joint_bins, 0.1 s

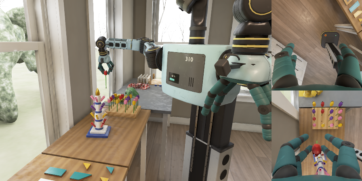R joints 72 123 -72 86 -101 96 8, 129 -735 384, -24 -25 -94, -71 71 -1, 40, tips 19 -28 131, 19 28 131, -19 18 132, -19 -19 132. L joints 106 91 -73 132 -66 114 -44, 296 331 450, 0 0 -100, 0 -100 0, 112, tips 19 66 131, 19 -66 131, -19 -66 131, -19 66 131. Torso joints 813. Base. Camera 670 518 604, -52 -81 -26, -84 53 1

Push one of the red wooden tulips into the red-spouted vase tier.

125 119 132 132 128 132 140 93 128 128 128 128 128 128 128 128 128 128 128 128 128 128 128 128 128 128 128 255 128 128 128 128 128 128 128 128 128 128 128 128 128 128 128 128
